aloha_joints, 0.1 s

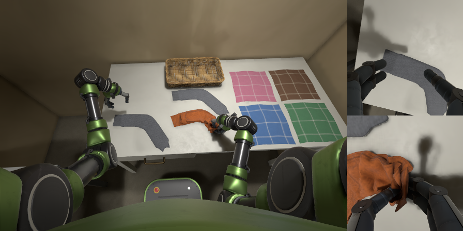R joints 24 -12 106 44 -74 111, 440 -277 823, 11 9 -99, -75 -64 -15, 3, tips 0 -16 145, 12 5 147, -12 3 147. L joints 15 20 88 42 -104 102, 583 280 927, 0 0 -100, 25 -97 0, 65, tips 0 42 146, 12 -40 147, -12 -40 147. Torso joints 677. Base. Head -3 62. Camera 97 -3 1663, 47 -2 -88, -5 -100 0
[0.260, 0.347, 1.544, 0.728, -1.815, 1.775, 0.52, 0.000, 0.042, 0.146, 0.012, -0.040, 0.147, -0.012, -0.040, 0.147, 0.413, -0.206, 1.857, 0.776, -1.289, 1.941, 0.02, 0.000, -0.016, 0.145, 0.012, 0.005, 0.147, -0.012, 0.003, 0.147, 0.677, 0.000, 0.000, 0.000, -0.052, 1.082]

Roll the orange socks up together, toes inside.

[0.260, 0.347, 1.544, 0.728, -1.815, 1.775, 0.52, 0.000, 0.042, 0.146, 0.012, -0.041, 0.147, -0.012, -0.041, 0.147, 0.322, -0.158, 1.868, 0.619, -1.340, 2.079, 0.00, 0.000, -0.006, 0.142, 0.012, -0.003, 0.144, -0.012, -0.005, 0.144, 0.677, 0.000, 0.000, 0.000, -0.053, 1.082]
